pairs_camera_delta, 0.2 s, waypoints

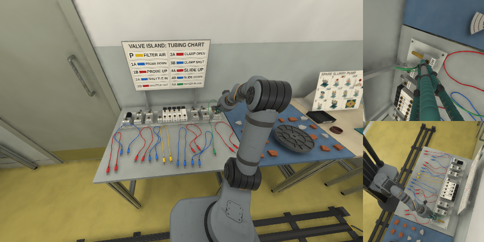R 258 -77 862, -5 18 98, 90 43 -3, 14. Base. Head -5 44. Camera 631, 0 -72 -69

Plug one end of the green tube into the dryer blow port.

position x=+0 y=+3 z=+3 grip=-14
